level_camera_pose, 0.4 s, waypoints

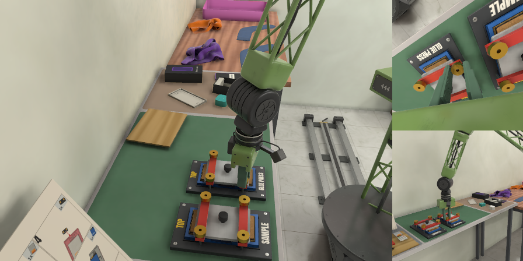R 124 605 640, 0 100 0, -37 0 -93, 24. Base. Camera 1470, 0 57 82, 100 0 0
R531651410500600500463500407024 B500500500

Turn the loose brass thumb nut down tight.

R531651410500600500444500417016
